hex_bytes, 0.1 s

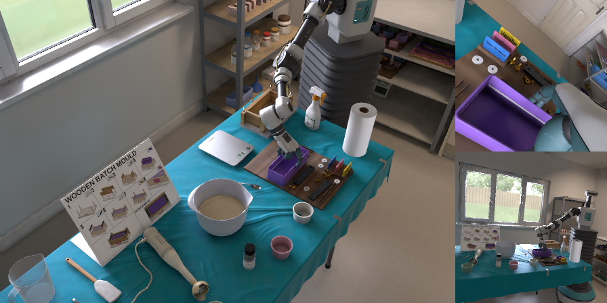R 267 1351 1453, 0 100 0, 79 0 -61, 82, tips 15 0 125, 24 97 125, 6 97 125, -10 41 58, -22 40 53. Base. Camera 1434, 0 67 74, 100 0 0

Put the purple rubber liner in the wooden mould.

8767EF76F80180178351A8008008008008008008008008008018087EF800800800800800800
